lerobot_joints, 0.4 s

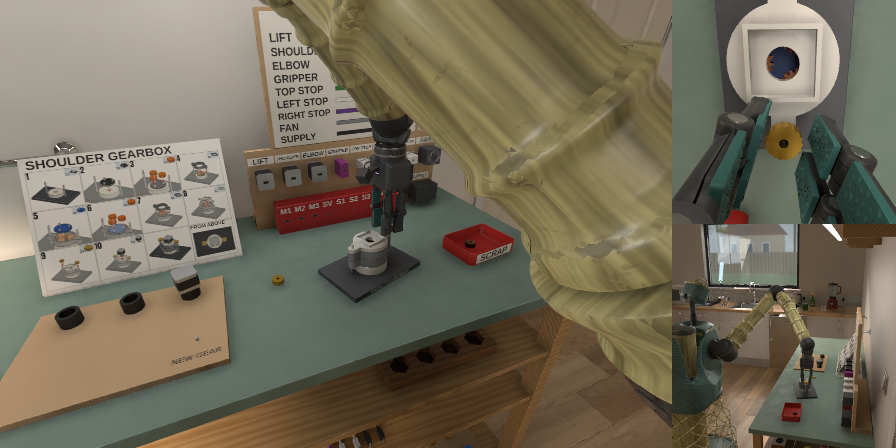R joints 137 23 -93 123 -123 56 -143, 112 -754 928, 0 1 -100, 12 -99 -1, 31. Torso joints 527. Camera 365 -162 1263, -20 -86 -47, -97 24 -3
{"j1.pos": 137.1, "j2.pos": 22.6, "j3.pos": -93.4, "j4.pos": 122.9, "j5.pos": -122.6, "j6.pos": 55.7, "j7.pos": -143.4, "grip.pos": 28, "t1.pos": 526.7}

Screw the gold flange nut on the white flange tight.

{"j1.pos": 127.3, "j2.pos": 23.3, "j3.pos": -95.3, "j4.pos": 123.0, "j5.pos": -115.2, "j6.pos": 64.1, "j7.pos": -103.5, "grip.pos": 9, "t1.pos": 526.7}
